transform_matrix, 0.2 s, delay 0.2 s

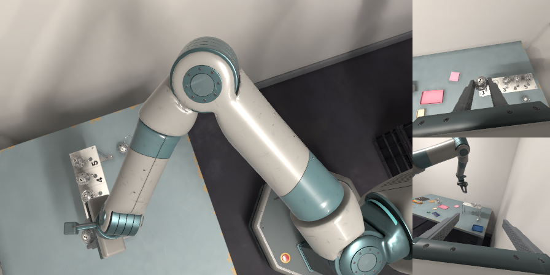R 686 -30 524, -14 95 -27, 99 14 -1, 128. L 322 750 370, 5 52 -85, 100 -9 0, 38. Camera 232 466 1349, 20 -9 -98, -42 -91 0
right matrix: -0.028 0.990 -0.138 0.686 0.264 0.141 0.954 -0.030 0.964 -0.010 -0.265 0.524; gripper: 0.128
left matrix: 0.079 0.996 0.049 0.322 0.851 -0.093 0.516 0.750 0.519 0.001 -0.855 0.370; gripper: 0.038

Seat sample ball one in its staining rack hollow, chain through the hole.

right matrix: -0.029 0.990 -0.138 0.686 0.263 0.141 0.954 -0.030 0.964 -0.009 -0.265 0.524
left matrix: 0.079 0.996 0.050 0.314 0.851 -0.094 0.517 0.749 0.519 0.001 -0.855 0.370; gripper: 0.034
